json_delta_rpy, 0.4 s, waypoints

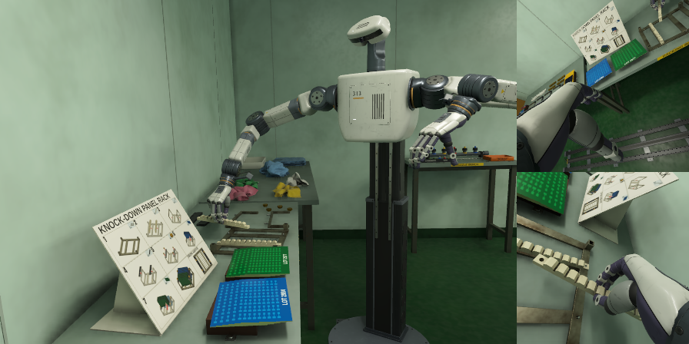R 468 -489 907, 0 -1 -100, 100 6 0, 11, tips 15 34 125, 24 59 126, 6 60 125, -9 41 57, -21 41 52. L 477 294 1174, 0 -1 -100, -64 77 0, 96, tips 15 12 123, 21 -106 124, 4 -106 125, -13 -107 122, -28 -104 102. Base. Camera 1575 488 1336, -80 -57 -16, -57 82 -5

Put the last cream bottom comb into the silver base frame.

{"right": {"position": {"x": -75.2, "y": 86.7, "z": -9.3}, "rotation": {"roll": 0.2, "pitch": 0.1, "yaw": 16.8}, "grip": 0.00, "thumb": {"thumb_x": 2.4, "thumb_y": 18.6, "thumb_z": -6.0}, "index": {"index_x": -1.5, "index_y": -9.9, "index_z": -3.3}, "middle": {"middle_x": -0.4, "middle_y": -7.0, "middle_z": -2.8}, "ring": {"ring_x": -0.7, "ring_y": 2.6, "ring_z": -1.5}, "little": {"little_x": 0.0, "little_y": 1.0, "little_z": -0.8}}, "left": {"position": {"x": 0.1, "y": -0.1, "z": 0.0}}, "base": {"forward": 0.1, "left": 0.1, "turn_left": 0.0}}
